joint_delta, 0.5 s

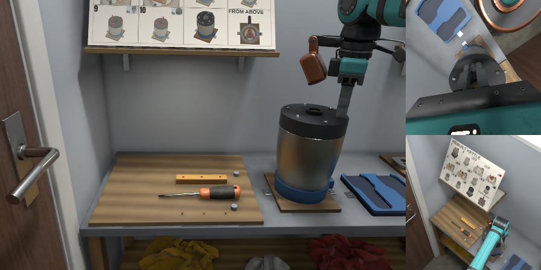R joints -29 -18 110 0 88 -51, 417 195 243, 0 0 -100, -99 17 0, 14. Base. Camera -269 351 451, 89 22 -41, 25 -97 3

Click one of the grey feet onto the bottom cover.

R500500516500484500493
